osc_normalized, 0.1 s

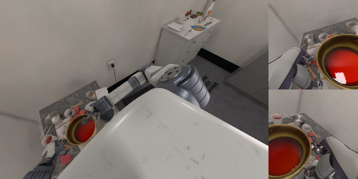R 415 -27 163, -2 25 -97, 100 8 0, 42, tips 15 8 124, 15 86 125, 6 45 64, -10 42 58, -22 41 52. L 399 174 162, 3 -26 -97, -100 -8 0, 42, tips 15 -7 124, 15 -84 125, 6 -45 65, -10 -42 58, -22 -41 52. Base. Camera 91 -54 764, 32 -42 -85, -80 -60 0

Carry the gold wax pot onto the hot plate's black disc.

[-0.003, -0.108, 0.011, 0.000, 0.000, 0.000, 0.44, 0.000, 0.000, 0.000, 0.000, 0.000, 0.000, 0.000, 0.000, 0.000, 0.000, 0.000, 0.000, 0.000, 0.000, 0.000, -0.007, -0.097, 0.007, 0.000, 0.000, 0.000, 0.44, 0.000, 0.000, 0.000, 0.000, 0.000, 0.000, 0.000, 0.000, 0.000, 0.000, 0.000, 0.000, 0.000, 0.000, 0.000, 0.000, 0.000, 0.000]
